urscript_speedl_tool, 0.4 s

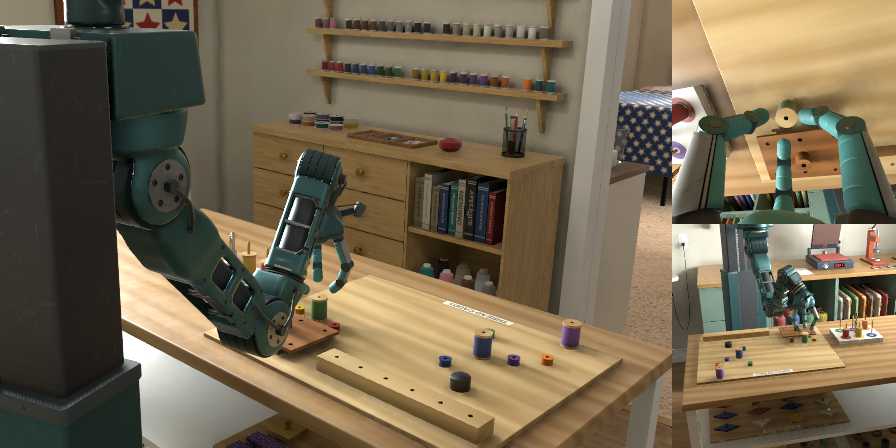R -21 483 1317, 3 99 10, 8 10 -99, 41, tips 0 -29 152, 25 14 152, -25 14 152. Base. Camera 1404, 1 27 96, 100 -2 0

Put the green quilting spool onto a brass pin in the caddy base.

speedl(in_tool([-0.001, 0.005, 0.018, 0.00, 0.00, 0.01]), a=5)
rq_move(184)
set_thumb([0.000, 0.000, 0.000])
set_index([0.000, 0.000, 0.000])
set_middle([0.000, 0.000, 0.000])
set_base([0.000, 0.000, 0.000])
